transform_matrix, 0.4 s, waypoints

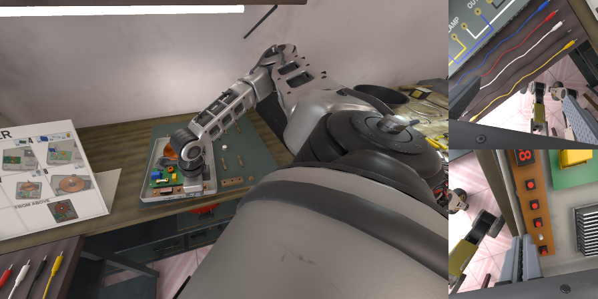R 310 -208 847, -1 0 -100, 72 -70 -1, 3. L 403 295 1081, 0 0 -100, 0 -100 0, 110. Base. Head -52 45. Camera 90 -64 1289, 44 -56 -71, -79 -62 0
right matrix: 0.698 0.716 -0.006 0.310 0.716 -0.698 0.003 -0.208 -0.002 -0.006 -1.000 0.847; gripper: 0.003
left matrix: 1.000 0.000 0.000 0.403 0.000 -1.000 -0.002 0.295 0.000 0.002 -1.000 1.081; gripper: 0.110
base: 0.000 0.000 0.000
head: -0.908 0.785

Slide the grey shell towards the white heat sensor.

right matrix: 0.704 0.711 -0.004 0.313 0.711 -0.704 -0.004 -0.208 -0.006 0.000 -1.000 0.843; gripper: 0.014
left matrix: 1.000 0.000 -0.001 0.403 0.000 -1.000 -0.002 0.295 -0.001 0.002 -1.000 1.081
